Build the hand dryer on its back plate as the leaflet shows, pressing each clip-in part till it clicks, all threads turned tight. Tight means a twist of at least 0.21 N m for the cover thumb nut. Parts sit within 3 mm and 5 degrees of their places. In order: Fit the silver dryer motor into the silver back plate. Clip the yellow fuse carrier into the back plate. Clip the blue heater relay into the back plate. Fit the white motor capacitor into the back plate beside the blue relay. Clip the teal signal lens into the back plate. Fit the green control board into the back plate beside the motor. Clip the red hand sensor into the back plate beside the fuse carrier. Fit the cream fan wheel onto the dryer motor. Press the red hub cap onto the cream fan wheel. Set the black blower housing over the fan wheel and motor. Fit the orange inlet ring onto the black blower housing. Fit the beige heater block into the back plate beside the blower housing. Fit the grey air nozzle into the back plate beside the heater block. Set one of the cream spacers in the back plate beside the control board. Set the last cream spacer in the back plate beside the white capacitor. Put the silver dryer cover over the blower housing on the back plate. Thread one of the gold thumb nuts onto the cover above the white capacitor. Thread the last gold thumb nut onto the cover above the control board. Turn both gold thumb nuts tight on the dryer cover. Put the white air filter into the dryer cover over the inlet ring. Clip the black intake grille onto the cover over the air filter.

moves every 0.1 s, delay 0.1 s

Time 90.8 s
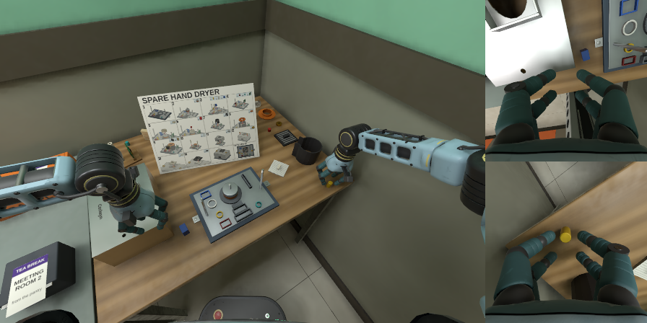C551 R578652355500600500400500502028t519478631i519523631m481523631r481478631e595560290 L435619300500600500597500525029t519523631i519478631m481477631r481523631e371552260

Rt500505500m500496500r500505500
Rt500505500i500496500m500496500r500505500
Rt500505500i500496500m500496500r500505500
Rt500505500m500496500r500505500
Rt500505500i500496500m500496500r500505500
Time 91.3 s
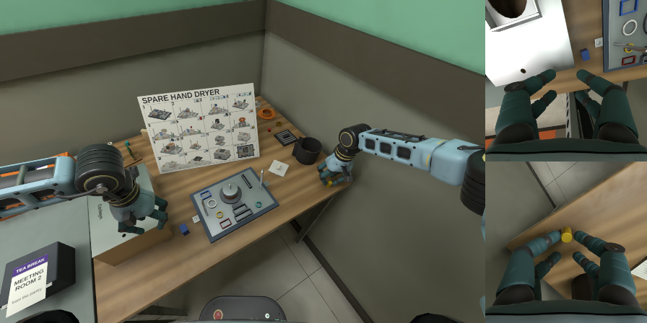C551 R578652355500600500400500502015t519486631i519518630m481517631r481485631e595560290 L435619300500600500597500525029t519523631i519478631m481477631r481523631e371552260

Rt500504500i500496501m500496501r500505500
Rt499500500i500501500m500496500
Rm500495500
Rt500504498i500495498m500496498r500504498
Rt500509497i500487496m500490496r500510496
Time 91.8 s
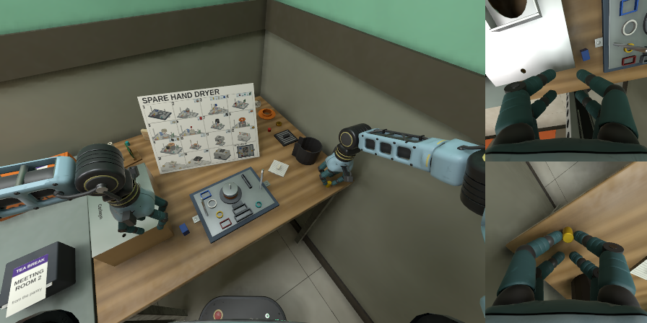C551 R578652355500600500400500502014t518488631i519518631m481511631r481491631e595560290 L435619300500600500597500525029t519523631i519478631m481477631r481523631e371552260

Rt500513495i500480493m500485493r500516492
Rt500513494i500479492m500485493r500515492
Rt500513494
Rr500513493
Ri500480491
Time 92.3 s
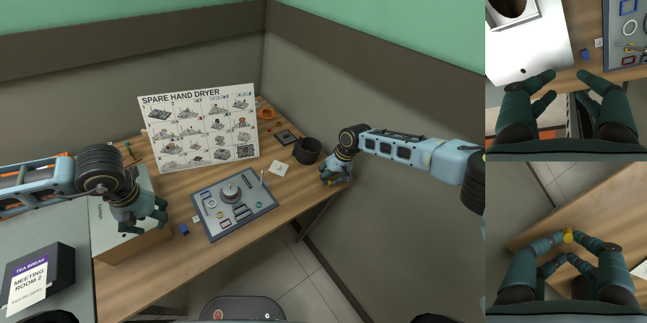C551 R578652355500600500400500502010t518490631i519516631m481507629r481496629e595560290 L435619300500600500597500525029t519523631i519478631m481477631r481523631e371552260

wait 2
R492489497500501501500
R482479494500502501500
R465470488500505501500e504481500
R450468483500507500500e501478501
R439467479500509500500e496478505
R433467477499510500500e491480509
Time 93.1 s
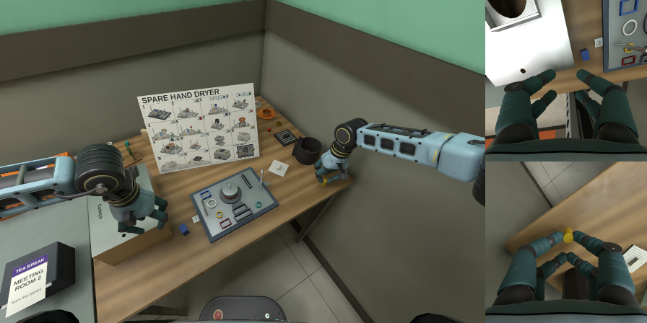C551 R567643352500600501400500507010t518490631i519516631m481507629r481496629e597553289 L435619300500600500597500525029t519523631i519478631m481477631r481523631e371552260

R431468477499511500500e485481511
R430468477499511500500
R430468476500511500500
R430468476500510501500
R430468476500510501500
